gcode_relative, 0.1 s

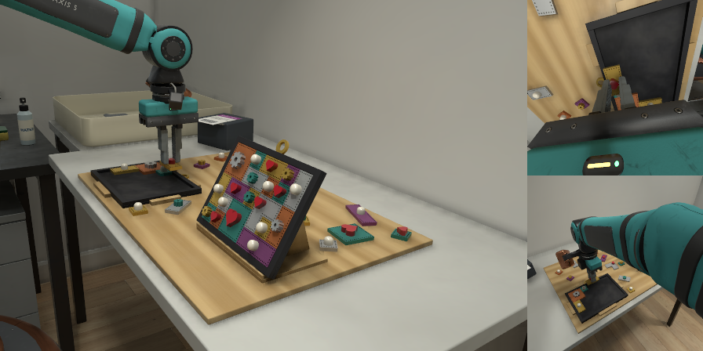R 522 -151 66, 0 0 -100, -98 20 0, 15. Camera -31 -959 354, 68 66 -32, 70 -71 3

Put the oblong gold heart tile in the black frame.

G91 G1 X-0.3 Y-0.6 Z-3.1 A0.0 B0.0 C0.0 S0.0
